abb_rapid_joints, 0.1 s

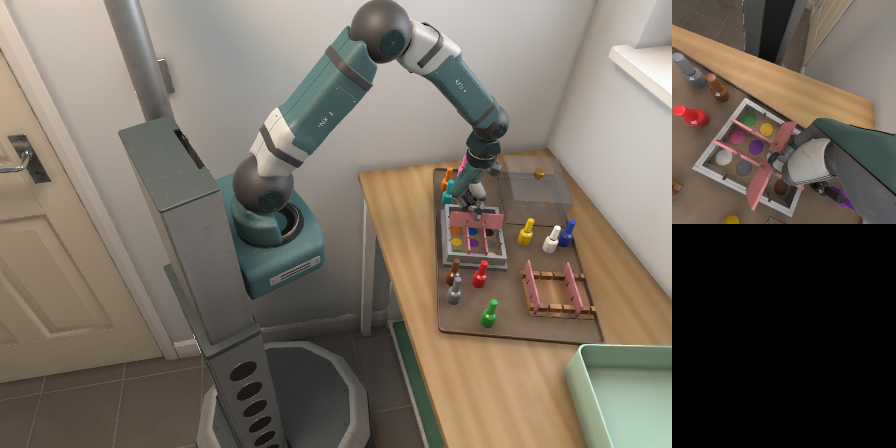R joints 11 36 102 44 -141, 546 -129 89, 35 -46 -82, -53 62 -58, 0, tips 37 54 117, 21 48 121, 5 41 64. Torso joints 668. Base. Camera -179 -677 908, 36 61 -71, 85 -52 -2
MoveAbsJ [11.1,36.0,102.3,43.9,-140.8], vmax, fine, tool0;
g_MoveTo 0.0;
Set_thumb [36.8,53.8,116.5];
Set_index [21.0,47.9,121.0];
Set_middle [5.4,40.7,63.6];
Set_torso [667.8];
Set_base [0.0,0.0,0.0];

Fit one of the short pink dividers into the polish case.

MoveAbsJ [11.1,36.5,102.5,43.1,-140.9], vmax, fine, tool0;
Set_thumb [28.2,52.8,118.2];
Set_index [21.7,49.5,121.7];
Set_middle [5.4,40.7,63.5];
